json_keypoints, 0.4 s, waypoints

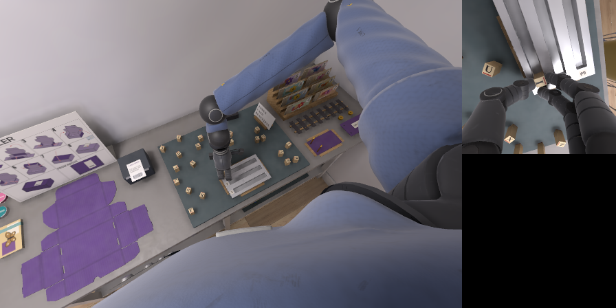R 498 -126 53, -6 -3 -100, -97 24 5, 7, tips 0 -16 176, 15 19 178, -15 8 176. Head -19 60. Camera 120 -27 906, 46 -16 -87, -33 -95 0
{"arm": {"points": [504.6, -122.7, 173.1, 510.9, -129.6, 52.7, 484.4, -123.1, 54.0], "thumb": [0.0, -16.5, 176.4], "index": [15.2, 19.1, 178.1], "middle": [-15.2, 7.6, 176.4]}, "head": [-0.331, 1.055]}

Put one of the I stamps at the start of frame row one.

{"arm": {"points": [504.8, -122.6, 172.8, 514.8, -130.5, 52.2, 480.8, -122.2, 54.0], "thumb": [0.0, -20.8, 176.5], "index": [15.2, 23.7, 178.3], "middle": [-15.2, 12.2, 176.4]}, "head": [-0.331, 1.052]}
